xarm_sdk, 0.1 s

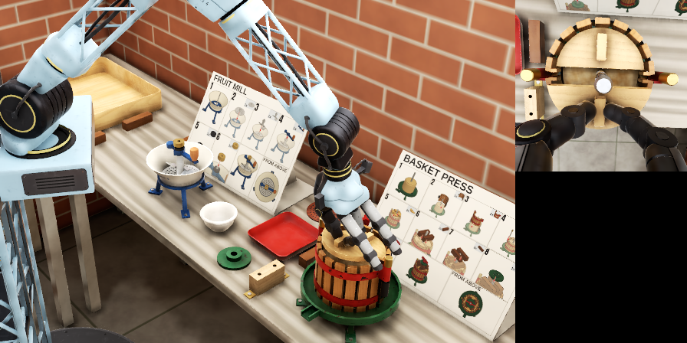R 707 -303 234, 15 7 -99, 50 -87 1, 7, tips 0 -18 175, 30 126 156, 0 13 177, -30 126 155. Base. Camera 278 -1556 1218, 16 83 -53, 98 -18 0
arm.set_servo_cartesian([706.9, -303.0, 233.6, 179.1, -9.6, 30.2])
arm.set_gripper_position(41)
arm.move_thumb(0.0, -18.1, 174.7)
arm.move_index(30.3, 125.8, 155.7)
arm.move_middle(0.0, 12.5, 177.3)
arm.move_ring(-30.3, 126.1, 155.4)
base.move(0.0, 0.0, 0.0)

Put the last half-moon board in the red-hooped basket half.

arm.set_servo_cartesian([709.2, -302.5, 215.4, 179.1, -9.5, 30.2])
arm.set_gripper_position(0)
arm.move_thumb(0.0, 3.0, 165.1)
arm.move_index(30.3, 126.6, 154.9)
arm.move_middle(0.0, -19.4, 159.5)
arm.move_ring(-30.3, 126.0, 155.8)
